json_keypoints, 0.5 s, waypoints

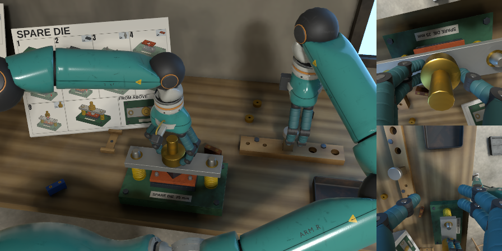R 380 -462 225, 0 0 -100, -98 19 0, 55, tips 0 -37 145, 12 35 146, -12 35 146. L 402 -202 130, 0 0 -100, 41 91 0, 47, tips 0 35 145, 12 -28 146, -12 -29 147. Base. Camera -231 -252 844, 71 1 -70, -1 -100 -3
{"right": {"points": [379.9, -462.7, 345.1, 416.4, -469.5, 224.9, 342.6, -455.3, 225.2], "thumb": [0.0, -36.9, 145.5], "index": [11.5, 35.3, 146.4], "middle": [-11.5, 35.3, 146.4]}, "left": {"points": [402.2, -201.8, 250.4, 415.8, -171.9, 130.3, 388.5, -232.7, 130.6], "thumb": [0.0, 35.2, 145.3], "index": [11.5, -27.9, 146.4], "middle": [-11.5, -29.3, 146.6]}, "base": [0.0, 0.0, 0.000]}

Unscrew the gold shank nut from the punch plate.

{"right": {"points": [380.3, -462.9, 344.9, 417.0, -469.7, 224.8, 342.8, -455.4, 225.1], "thumb": [0.0, -37.3, 145.5], "index": [11.5, 35.7, 146.4], "middle": [-11.5, 35.7, 146.4]}, "left": {"points": [402.9, -202.4, 250.6, 422.3, -171.8, 130.6, 384.1, -233.0, 130.5], "thumb": [0.0, 38.8, 145.4], "index": [11.5, -31.0, 146.5], "middle": [-11.5, -32.4, 146.7]}}
